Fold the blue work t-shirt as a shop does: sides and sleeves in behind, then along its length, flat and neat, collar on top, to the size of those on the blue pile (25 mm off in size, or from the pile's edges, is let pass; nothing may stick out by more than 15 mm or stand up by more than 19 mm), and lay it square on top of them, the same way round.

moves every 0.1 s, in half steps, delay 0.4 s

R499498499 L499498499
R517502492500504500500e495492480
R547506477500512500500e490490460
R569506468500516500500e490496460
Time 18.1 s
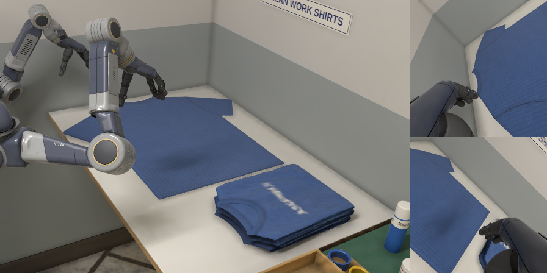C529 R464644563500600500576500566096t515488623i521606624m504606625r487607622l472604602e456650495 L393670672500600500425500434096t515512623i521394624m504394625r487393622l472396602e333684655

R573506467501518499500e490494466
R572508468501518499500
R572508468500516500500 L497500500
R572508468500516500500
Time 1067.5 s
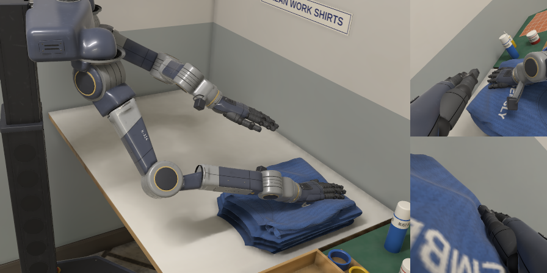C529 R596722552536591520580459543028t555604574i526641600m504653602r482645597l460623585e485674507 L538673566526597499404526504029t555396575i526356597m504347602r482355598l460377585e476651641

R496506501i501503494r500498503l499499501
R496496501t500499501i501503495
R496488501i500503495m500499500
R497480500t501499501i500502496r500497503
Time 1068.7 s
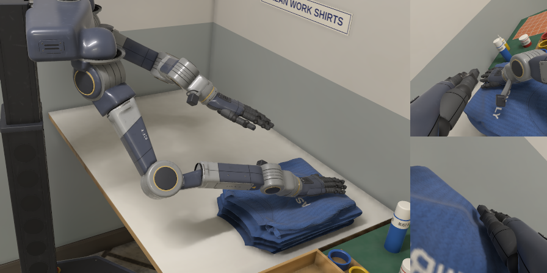C529 R596716551536591519581459543029t556603575i527642599m504654602r482644598l460622585e484672504 L534670562524597499403524506029t555396575i526356597m504347602r482355598l460377585e477649638

R481488535
R479494536499502499500t498501500
R481502535
R479506533500502500500t499501500
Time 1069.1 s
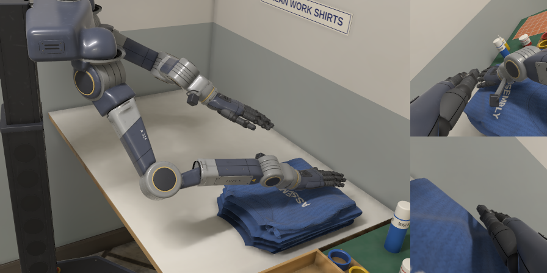C529 R595712555536591519581459542029t557603575i526641600m504654602r482645597l460622585e484672504 L534670562524597499403524506029t555396575i526356597m504347602r482355598l460377585e477649638

R482508531t501500500
R485510522500502500500
R491512511
R494516505t499500500
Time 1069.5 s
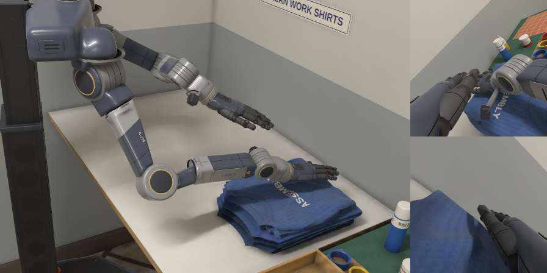C529 R591711562536591518581459541028t556604575i526641600m504654602r482645597l460622585e481676506 L534670562524597499403524506029t555396575i526356597m504347602r482355598l460377585e477649638

R499520501
R499524501
R497524500
R496524501
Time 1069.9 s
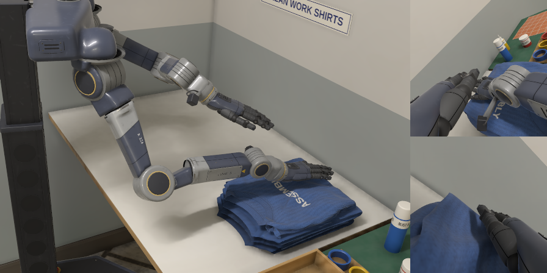C529 R589714565537591518582459540029t557603574i526641600m504654602r482645597l460622585e479679510 L534670562524597499403524506029t555396575i526356597m504347602r482355598l460377585e477649638

R496522501e506496497
R497524500i501503496
R499518499i501503496
R497512500i501502497
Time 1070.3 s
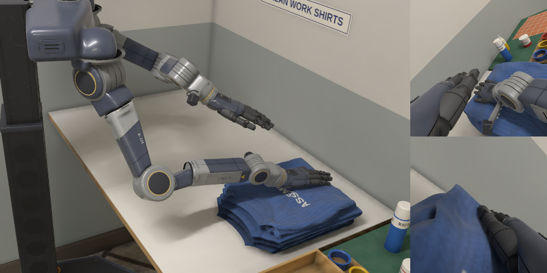C529 R589719565537591518582459540029t555604574i526641600m504654602r482645597l460622585e479679510 L534670562524597499403524506029t555396575i526356597m504347602r482355598l460377585e477649638

Ri501502496
Ri501502496
Ri501502495l499500500
Ri501502495
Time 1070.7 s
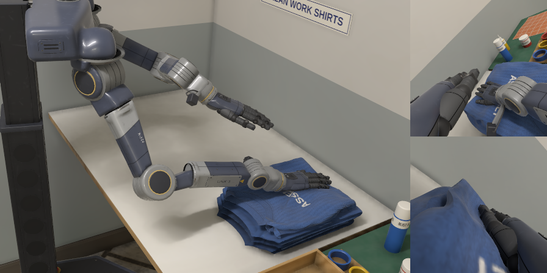C529 R589722565538591519581458540030t555604574i526644597m504654602r482645597l461623585e480678510 L533670562524597499403524506029t555396575i526356597m504347602r482355598l460377585e477649638

Ri501503494
Ri501503493
Rt500499502i501503493
Ri501501496
Ri500498503
Ri499494509
R497506500
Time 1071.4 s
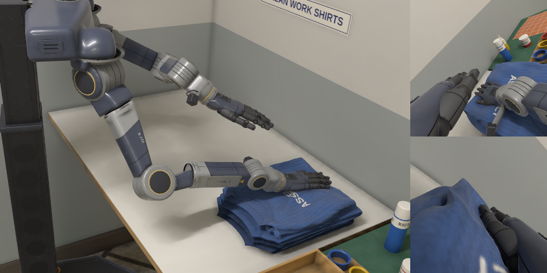C529 R589723565537591519582458540031t555604573i527647593m504654602r482645597l460623585e480678510 L534670562524597499403524506029t555396575i526356597m504347602r482355598l460377585e477649638

R497498500i499498504
R496486501i500499502
R497476500t500499502
R499468501
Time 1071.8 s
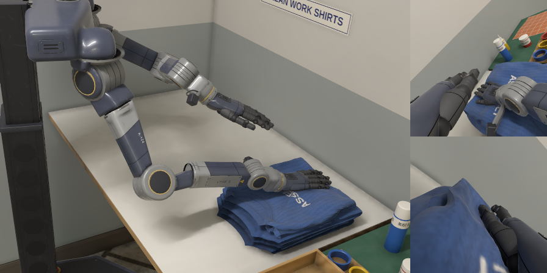C529 R589723566537591519582458540030t555604574i528646593m504654602r482645597l460623585e480678510 L534670562524597499403524506029t555396575i526356597m504347602r482355598l460377585e477649638

R499464501
R497464503t500501499i500500499 L496498501
R497470500500502500500
R497478500500506500500
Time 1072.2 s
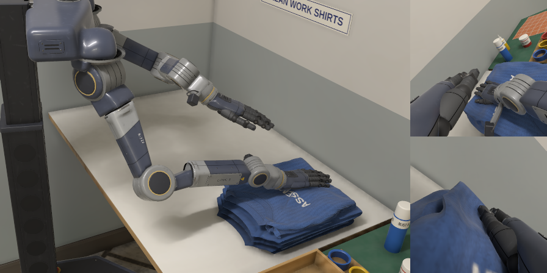C529 R589720565536591518582459540030t555603575i527643597m504654602r482645597l460623585e479679510 L534670562524597499403524506029t555396575i526356597m504347602r482355598l460377585e477649638

R499482499500510500500t501500499i500501500
R500484494500514500500
R502484487500516500500t500500499
R502486482500516500500t499500500
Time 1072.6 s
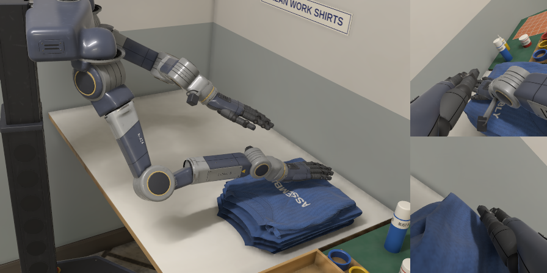C529 R589713565537591518582459540030t556604575i527643597m504654602r482645597l460623585e479679510 L534670562524597499403524506029t555396575i526356597m504347602r482355598l460377585e477649638

R504486477499516499500
R505488473499518499500
R507490472500518500500
R507492472500518500500
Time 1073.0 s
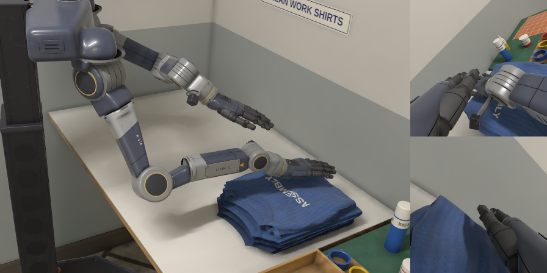C529 R589710564538591514586459532030t556604574i527644597m504654602r482645597l460623585e478681513 L534670562524597499403524506029t555396575i526356597m504347602r482355598l460377585e477649638

R509494472499518499500
R509496475500518500500
R509498475500520500500
R511498473499520499500
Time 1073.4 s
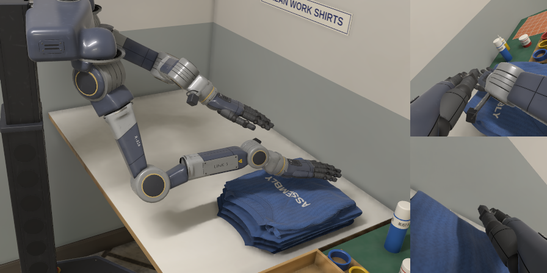C529 R591708558539591509589459520030t555604574i527644597m504654602r482645597l460623585e476682515 L534670562524597499403524506029t555396575i526356597m504347602r482355598l460377585e477649638

R512502472499518499500
R514502471500518500500
R514504471500518500500
R514506474500518500500e516492502
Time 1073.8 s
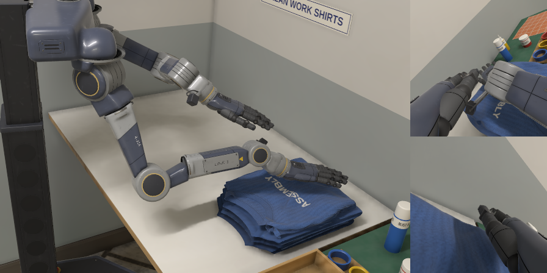C529 R594707551540591504591459507030t555604574i527644597m504654602r482645597l460623585e477683518 L534670562524597499403524506029t555396575i526356597m504347602r482355598l460377585e477649638

R512508478499516499500
R509508480497516500500
R506510486499516501500
R503510492500516500500
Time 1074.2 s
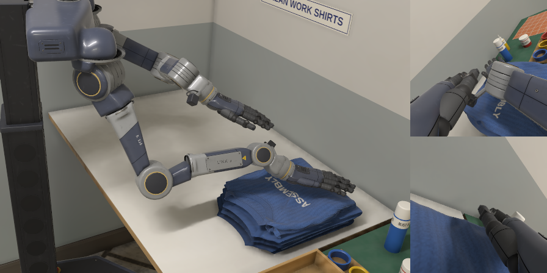C529 R597708544541591498591459494030t555604574i527644597m504654602r482645597l460623585e478683520 L534670562524597499403524506029t555396575i526356597m504347602r482355598l460377585e477649638

R500512497499512499500
R497516500499506499500
R497522500
R497528500
